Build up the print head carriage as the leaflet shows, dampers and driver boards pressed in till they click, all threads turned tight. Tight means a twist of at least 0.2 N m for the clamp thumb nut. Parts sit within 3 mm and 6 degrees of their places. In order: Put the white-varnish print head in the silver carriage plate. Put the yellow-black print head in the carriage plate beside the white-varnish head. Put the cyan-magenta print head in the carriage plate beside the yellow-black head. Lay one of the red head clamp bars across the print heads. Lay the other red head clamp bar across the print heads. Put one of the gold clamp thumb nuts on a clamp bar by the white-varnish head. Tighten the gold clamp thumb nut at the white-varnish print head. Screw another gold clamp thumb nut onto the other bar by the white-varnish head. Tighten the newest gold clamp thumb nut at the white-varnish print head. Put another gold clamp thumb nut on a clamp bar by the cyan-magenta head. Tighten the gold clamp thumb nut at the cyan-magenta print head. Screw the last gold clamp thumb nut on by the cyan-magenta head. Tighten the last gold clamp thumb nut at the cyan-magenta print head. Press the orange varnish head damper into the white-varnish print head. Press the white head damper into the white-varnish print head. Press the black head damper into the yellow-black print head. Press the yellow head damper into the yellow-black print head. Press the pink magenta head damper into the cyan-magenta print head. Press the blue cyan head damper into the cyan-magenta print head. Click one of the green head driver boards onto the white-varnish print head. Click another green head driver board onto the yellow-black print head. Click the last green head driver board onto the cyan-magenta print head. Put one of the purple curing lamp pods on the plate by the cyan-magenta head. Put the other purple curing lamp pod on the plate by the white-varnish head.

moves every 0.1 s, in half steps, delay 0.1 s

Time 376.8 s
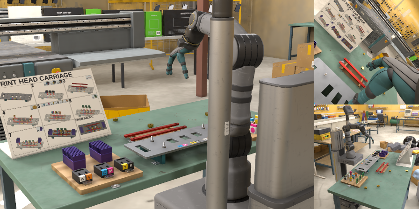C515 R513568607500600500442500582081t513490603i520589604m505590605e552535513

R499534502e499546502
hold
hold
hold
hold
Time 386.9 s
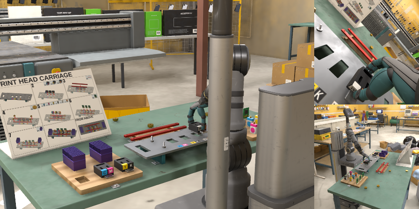C515 R533620622500600499442501581050t512507605i519569605m505569605e548543531

R498510503
R498512503
R499512502
R502512501
R502512501
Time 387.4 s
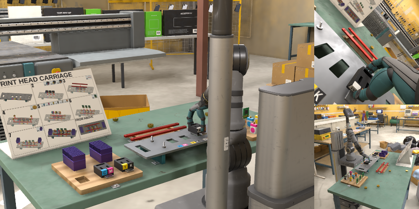C515 R532622623500600500441500581050t512507605i519569605m505569605e547543532

R500512500
R499512502
R499510502
hold
hold
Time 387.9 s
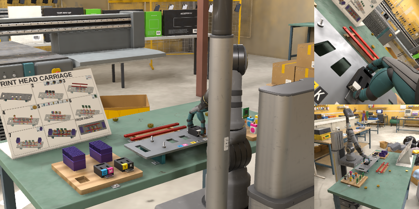C515 R532624623500600500441500581050t512507605i519569605m505569605e547543533

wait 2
Rt501519498i500491499m500491498
Rt499500500i500499500m500499500
Rt500499500i500501500m500501500
Rt500499500i500502500m500502500
Rt500499500i500502500m500502500
R500500500t500498500i500503500m500503500
R500486500t500493500i500508500m500509500
R496470499t501492500i500510500m500514500
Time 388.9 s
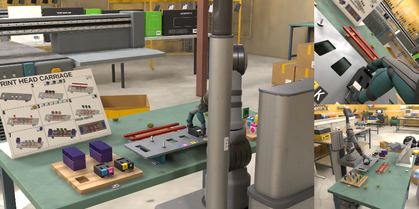C515 R533625623500600500441500581056t512503605i520572605m505572605e547543533

R479456492t501495500i500507500m501509500
R457454480m501503500
R425464463m500499500
R399478448t500501500
R380490440m500499500
